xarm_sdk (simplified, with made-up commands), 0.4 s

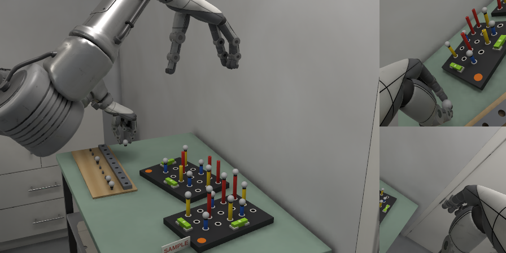R 538 -426 564, 0 0 -100, 100 0 0, 104, tips 9 -10 133, 25 112 135, 7 113 135, -11 113 131. L 598 330 111, 0 0 -100, -99 14 0, 6, tips 16 -34 134, 17 -64 135, 7 -48 68, -11 -47 60. Base. Camera 148 -1282 792, 37 86 -36, 92 -40 0
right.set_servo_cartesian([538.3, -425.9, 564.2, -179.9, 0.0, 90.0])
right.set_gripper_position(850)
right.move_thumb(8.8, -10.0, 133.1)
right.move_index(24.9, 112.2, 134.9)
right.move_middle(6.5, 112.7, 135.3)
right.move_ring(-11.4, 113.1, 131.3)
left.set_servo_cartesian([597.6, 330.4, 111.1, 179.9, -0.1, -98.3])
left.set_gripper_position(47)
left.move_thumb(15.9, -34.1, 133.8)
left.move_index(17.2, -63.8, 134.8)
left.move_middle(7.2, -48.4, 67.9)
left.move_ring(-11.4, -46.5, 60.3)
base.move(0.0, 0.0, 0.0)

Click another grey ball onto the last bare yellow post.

right.set_servo_cartesian([538.7, -426.4, 563.9, -179.9, 0.0, 90.0])
left.set_servo_cartesian([648.9, 246.5, 126.1, 179.9, -0.1, -97.9])
left.set_gripper_position(0)
left.move_thumb(16.8, -44.5, 131.0)
left.move_index(18.7, -53.8, 131.6)
left.move_middle(7.1, -48.2, 68.1)
left.move_ring(-11.1, -45.9, 60.6)
base.move(0.0, -0.1, 0.0)
